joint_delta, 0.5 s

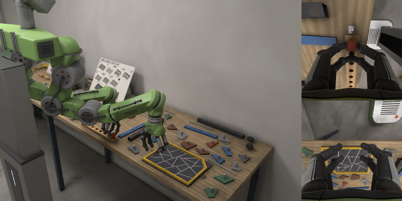R joints 59 -30 95 48 119 149 -30, 276 -524 156, 0 0 -100, 0 100 0, 44, tips 18 -30 146, 18 30 147, -18 30 147, -18 -30 147. L joints -50 -16 73 43 44 -125 92, 354 -123 48, 0 0 -100, -100 2 0, 18, tips 19 16 147, 18 -18 147, -18 -5 142, -18 6 142. Torso joints 778. Base. Camera -521 -1189 873, 69 60 -41, 65 -76 0

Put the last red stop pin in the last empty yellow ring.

R500499501501500500500501t500501500i500500500m500500500r500500500 L508475618471569394561485t500483493i500524490m500510496r500490496 B500500500
